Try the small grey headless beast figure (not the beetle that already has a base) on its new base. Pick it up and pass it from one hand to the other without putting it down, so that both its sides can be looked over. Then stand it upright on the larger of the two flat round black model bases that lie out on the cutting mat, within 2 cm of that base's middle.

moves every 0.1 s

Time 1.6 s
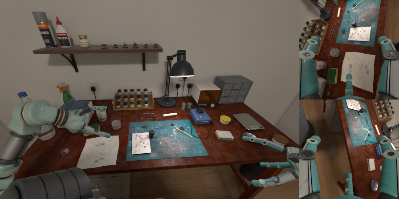C532 R593607314441566548555489583142t500418647i571541647m429541647e621590219 L439600356559566547562500422142t500582647i571459647m429459647e382607281

R500499499 L500498499t500499500i499501500m501501500
L502499500499499500500t500491500i492505500m508505500
L504499503498498500500t500488500i490506500m510506500
L508499506497496500500t500489500i490505500m510505500
L511499510496495500500t500492500i490505500m510505500
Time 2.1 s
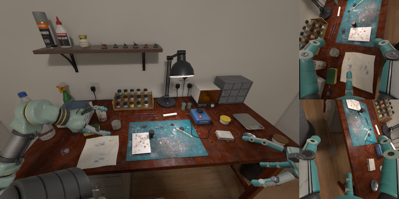C532 R593607314441566547555489583142t500418647i571541647m429541647e621590219 L441601357558567546564498423125t500570647i561465647m439465647e382606282

R500498498 L514500513494494500500t500494500i490506500m510505500
L516500517493492500500t500495500i491506500m509506500
L519500520491491500500t500495500i491506500m509506500
L522500522491489500500t500493500i490506500m510506500
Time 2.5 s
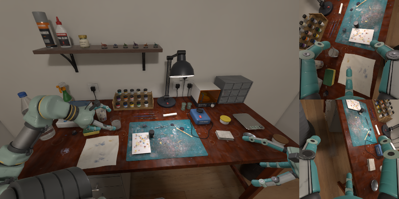C532 R593607314441566547555489583142t500418647i571541647m429541647e621590219 L445601361554570546569494428105t500564647i551471647m449471647e382603291

L523501523490489500500t500492500i490505500m510506500
L524501524490488500500t500491500i490505500m510506500
L524501524489488500500t500491500i490506500m510506500
L524501525489488500500t500492500i490506500m511506500e510477542
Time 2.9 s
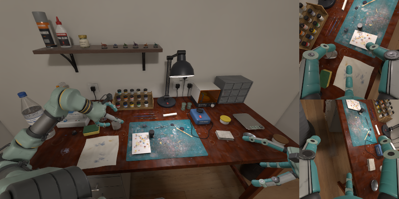C532 R593607314441566547555489583142t500418647i571541647m429541647e621590219 L453602370548576543578485440077t500552647i538478647m462479647e384597304

L524503525489489500500t500492500i490506500m510505500e512476541
L524506525490489500500t500488500i495503500m505503500e513477538
L524510524490489500500t500488500i496502500m504502500e513476535
L524513524490488500500m501501500e515476534
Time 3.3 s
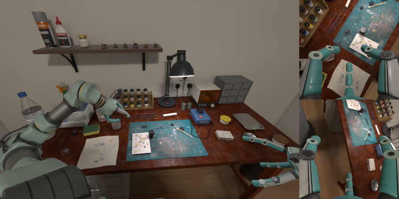C532 R593607314441566547555489583142t500418647i571541647m429541647e621590219 L461605379542582539585478453055t500539647i529483647m471483647e388589316

L524517524490488500500t500494498i490506497m510506497e516474533
L524521524489488500500t500496500i499501500m501500500e516470532
L521522522491490500500t500493498i493504497m507504497e514468528
L518519518492492499500t500498501i504498501m496498501e512465524
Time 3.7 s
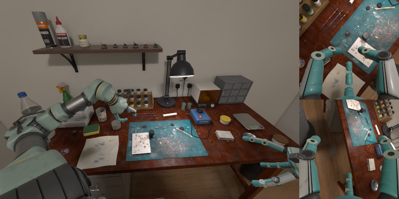C532 R593607314441566547555489583142t500418647i571541647m429541647e621590219 L469612387537587534591474467042t500532646i524486646m476486646e393580327

L513516514494493499500e508466518
L511514511495493499500t500502501e512478517
L511517513494493500500e519504517
L515522517493492500500i501499500
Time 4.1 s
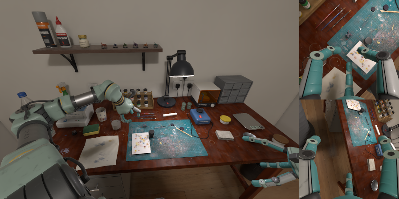C532 R593607313441566547555489583142t500418647i571541647m429541647e621590218 L473617392534589531593472477047t500532647i527485647m473484647e396571332

L519527520491491500500
L523529521491490500500
L522528521491490500500
L521525519492491500500
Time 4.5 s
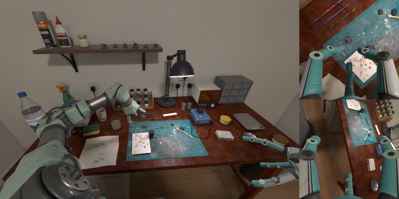C532 R593607314441566547555489583142t500418647i571541647m429541647e621590218 L480627399531592524595470490048t500532647i528484646m473484647e409584338

R500499498 L517522516493492500500
L514518513494493500500
L511514510496495500500
L508510507497496500500
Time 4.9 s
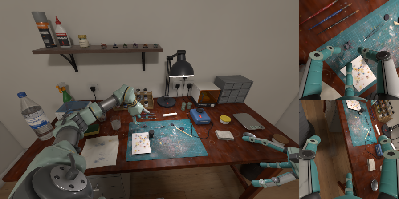C532 R593607313441566547555489583142t500418647i571541647m429541647e621590218 L485634404529594519595470501048t500532647i528484646m473484647e418589342

L505506504498497500500
L503503501
L501500500
hold
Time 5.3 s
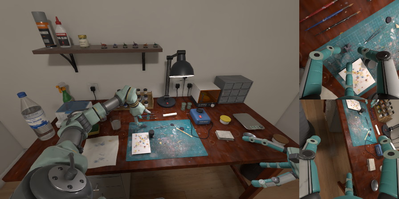C532 R593607313441566547555489583142t500418647i571541647m429541647e621590218 L486636405529594518595470504048t500532647i528484646m473484647e421590343

hold
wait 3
L500497497
hold
hold
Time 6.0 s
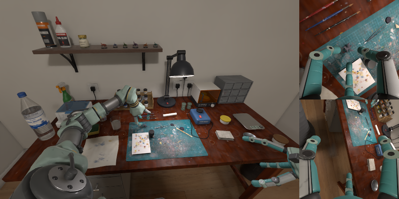C532 R593607313441566547555489583142t500418647i571541647m429541647e621590218 L486636405529594518595470504048t500532647i528484646m473484647e421590343

hold
hold
L500507500500501500500
L501517501500502500500
L503526501
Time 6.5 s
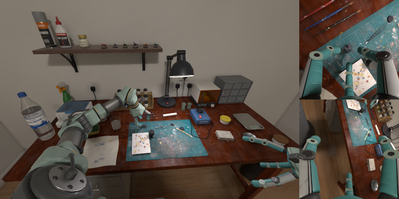C532 R593607314441566547555489583142t500418647i571541647m429541647e621590218 L486639405529594518595470503048t500532647i528484646m473484647e421591343

L504527502500502500500
L504524501
L503518501501501500500
L502512500
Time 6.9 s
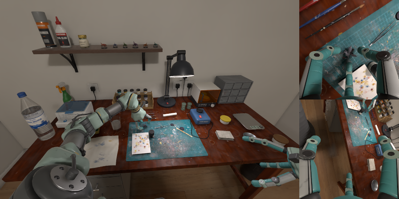C532 R593607313441566547555489583142t500418647i571541647m429541647e621590218 L487648406529594517595470501048t500532647i528484646m473484647e424595342

hold
L500500499
Lt500495500i497502500m504502500
Li496502500
